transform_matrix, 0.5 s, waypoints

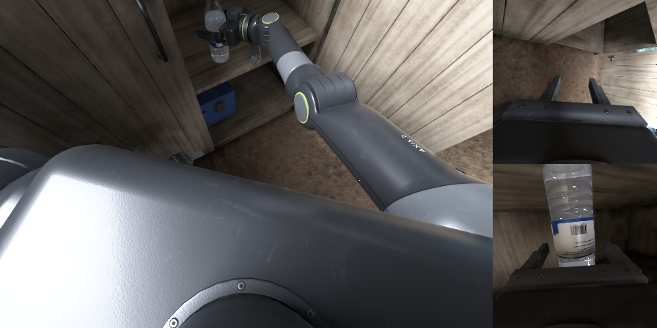R 686 269 587, 28 93 -22, -96 30 1, 105. L 306 244 393, 69 -22 -69, 47 -58 66, 55. Camera 107 15 992, 35 9 -93, 24 -97 0
right matrix: -0.079 -0.955 0.285 0.686 -0.207 0.295 0.933 0.269 -0.975 0.014 -0.221 0.587; gripper: 0.105
left matrix: 0.545 0.472 0.693 0.306 0.783 -0.583 -0.218 0.244 0.301 0.661 -0.687 0.393; gripper: 0.055

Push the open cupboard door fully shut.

right matrix: -0.082 -0.953 0.293 0.667 -0.210 0.304 0.929 0.211 -0.974 0.015 -0.224 0.591; gripper: 0.102
left matrix: 0.544 0.473 0.693 0.306 0.783 -0.583 -0.218 0.244 0.301 0.661 -0.687 0.393
